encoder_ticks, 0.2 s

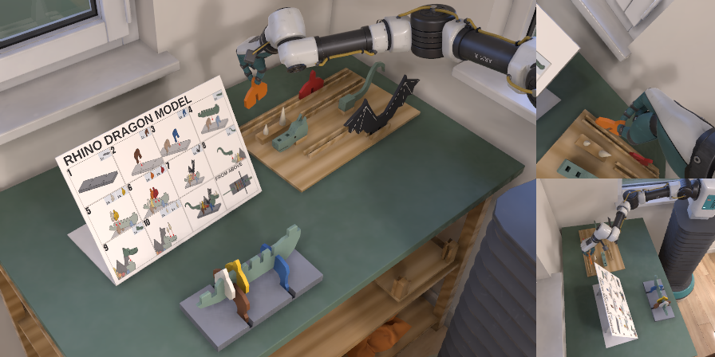R joints -4 78 74 43 -68 60, 337 -771 188, -14 -6 -99, 37 -93 0, 0, tips 15 35 124, 16 55 125, 7 44 71, -10 40 63, -22 39 57. Torso joints 377. Base. Camera 936 437 1152, -34 -63 -70, -89 45 3
2005,2935,2894,2533,1277,2732,0,15,35,124,16,55,125,7,44,71,-10,40,63,-22,39,57,377,0,0,2048

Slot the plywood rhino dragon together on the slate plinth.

2026,2938,2985,2489,1185,2685,0,15,38,123,16,52,124,6,44,71,-10,40,63,-21,39,57,377,0,0,2048
